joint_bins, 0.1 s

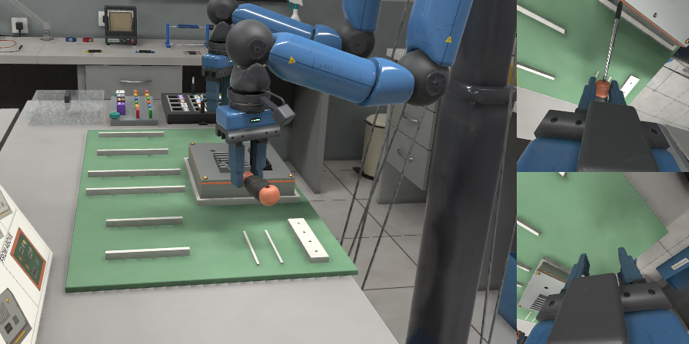R joints 10 -4 111 0 -107 30, 402 -269 967, 0 0 -100, -64 -77 0, 56. L joints 7 2 105 2 -109 -80, 435 248 970, -3 -4 -100, -96 -27 4, 26. Torso joints 832. Base. Camera 641 1238 1342, -21 -92 -34, -98 21 5

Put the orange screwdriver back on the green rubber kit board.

128 128 128 128 128 128 151 134 124 127 126 135 107 0 128 128 128 128
